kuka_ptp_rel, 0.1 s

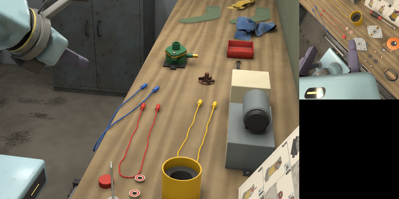R joints 13 -1 -24 104 18 105 57, 419 -83 1301, 40 68 -62, 77 -61 -18, 72. Torso joints 535. Base. Camera 646 -651 1551, -18 87 -47, 98 20 0

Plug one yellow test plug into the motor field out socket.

PTP_REL {A1 -0.14, A2 -0.17, A3 0.17, A4 0.12, A5 0.10, A6 -0.35, A7 0.36}
SET_base({forward 0.0, left 2.5, turn_left 0.00})
